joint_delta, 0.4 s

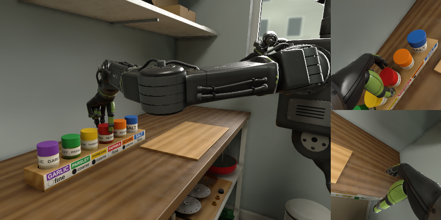R joints 87 78 -60 113 -101 85 -147, 453 -368 256, 0 -1 -100, 100 0 0, 96, tips 15 -12 123, 21 106 124, 4 106 125, -13 107 122, -28 104 102. L joints 72 65 -69 84 74 -58 14, 574 404 105, 0 0 -100, -99 10 0, 67, tips 14 -5 124, 24 -87 126, 5 -86 125, -10 -42 58, -22 -41 53. Torso joints 421. Base. Camera -132 811 333, 69 -69 -21, -70 -71 2

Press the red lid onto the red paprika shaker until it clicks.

L529502516506510456497514t501506500i500493500m501492500r500501506l500501505
